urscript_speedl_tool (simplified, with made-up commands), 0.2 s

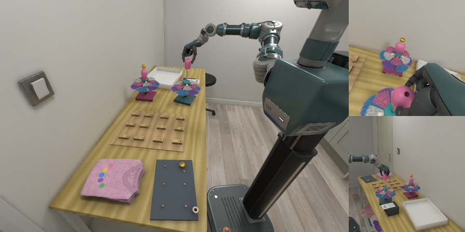R 96 330 1057, -15 95 -26, -91 -2 42, 27, tips 14 16 124, 15 72 126, 6 45 66, -10 42 59, -21 41 53. Base. Camera 634, 1 60 80, 100 -2 0

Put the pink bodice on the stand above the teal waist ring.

speedl(in_tool([0.001, -0.001, 0.010, 0.00, 0.00, 0.00]), a=5)
rq_move(224)
set_thumb([0.000, 0.000, 0.000])
set_index([0.000, 0.000, 0.000])
set_middle([0.000, 0.000, 0.000])
set_ring([0.000, 0.000, 0.000])
set_little([0.000, 0.000, 0.000])
set_base([0.000, 0.000, 0.00])
